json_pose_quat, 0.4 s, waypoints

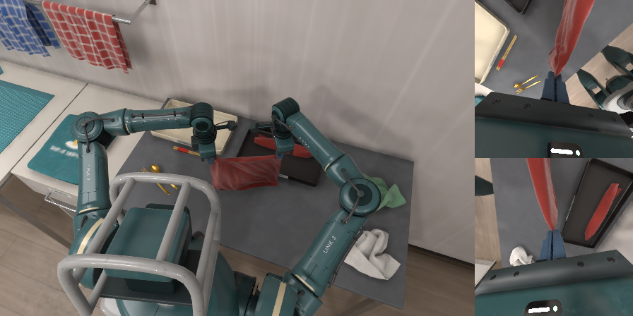R 527 -105 269, 0 0 -100, 89 46 0, 2. L 436 105 269, 0 0 -100, -89 -47 0, 2. Base. Camera -60 -192 1122, 52 21 -83, 34 -94 -3
{"right": {"position": [0.527, -0.105, 0.269], "rotation": [0.003, 0.521, 0.854, -0.001], "gripper": 0.002}, "left": {"position": [0.436, 0.105, 0.269], "rotation": [0.002, 0.856, -0.517, -0.001], "gripper": 0.002}, "base": [0.000, 0.000, 0.000]}

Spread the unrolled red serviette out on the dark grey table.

{"right": {"position": [0.535, -0.111, 0.284], "rotation": [0.003, 0.603, 0.798, -0.001], "gripper": 0.000}, "left": {"position": [0.488, 0.110, 0.284], "rotation": [0.001, 0.802, -0.598, 0.001], "gripper": 0.000}}
